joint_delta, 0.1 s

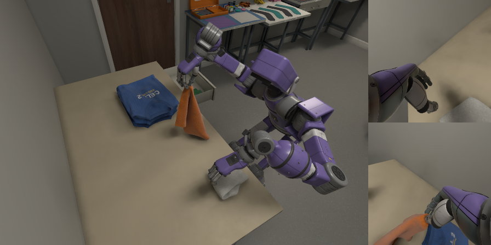R joints 163 30 -73 77 84 -105 46, 567 -130 1142, -1 0 -100, 100 0 -1, 1, tips 14 41 123, 21 55 125, 3 57 125, -12 51 122. L joints 131 56 -67 104 70 -78 37, 618 216 947, 14 -2 -99, -98 17 -14, 43, tips 15 -18 124, 21 -76 126, 4 -76 126, -13 -76 122. Torso joints 219. Base. Camera 952 510 1697, -34 -59 -73, -88 48 2

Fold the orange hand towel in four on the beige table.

R500500500500500500500499t504517493i498488495m501494498r500500500 L500500500500500500500499t500500500i500500500m500500500r500501500 B500500500
